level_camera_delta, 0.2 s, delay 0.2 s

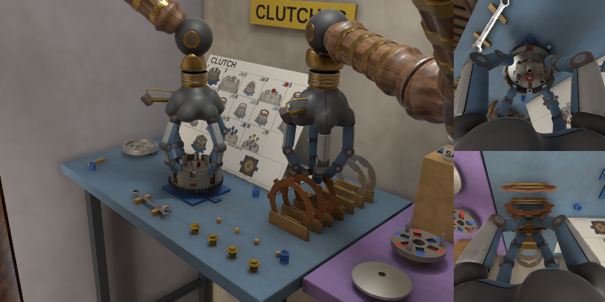R 190 376 850, 1 100 0, 4 0 100, 25, tips 0 -23 179, 22 0 179, 0 22 179, -22 0 179. L -68 405 976, 0 100 0, -69 0 73, 93, tips 0 56 179, 57 1 179, 0 -57 179, -57 0 179. Base. Camera 1307, 0 36 93, 100 -1 0

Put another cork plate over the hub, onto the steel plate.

R500500500500500500491t500505500i495500500m500495500r505500500 L500501500500500500502t500501500i499498500m499501499r501500500 B500500500
